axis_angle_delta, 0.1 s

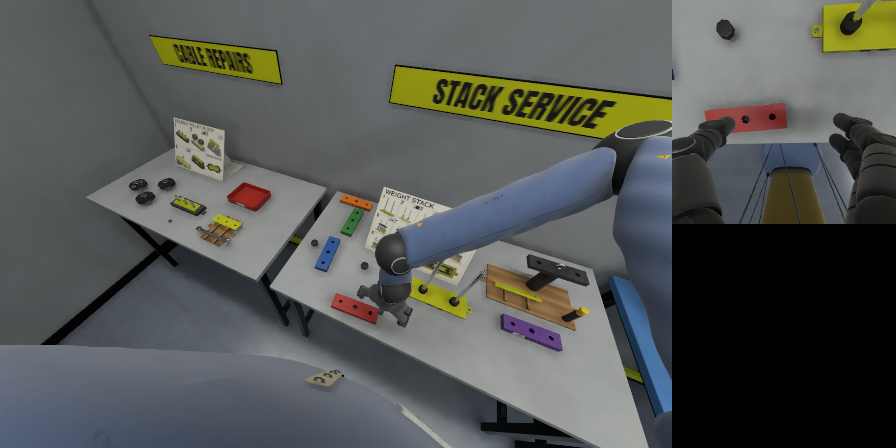R 455 20 126, 20 3 -98, -8 -100 -5, 128, tips 0 -76 176, 15 74 178, -15 75 178. Base. Camera 128 31 883, 59 29 -75, 43 -90 0

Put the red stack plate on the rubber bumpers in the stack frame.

position: -0.1 1.2 0.1; rotation: -0.21 0.09 0.97 14.9; gripper: 12.8; thumb: 0.0 -0.1 0.1; index: 0.0 0.0 0.1; middle: 0.0 0.0 0.0
base: 0.0 0.0 0.0
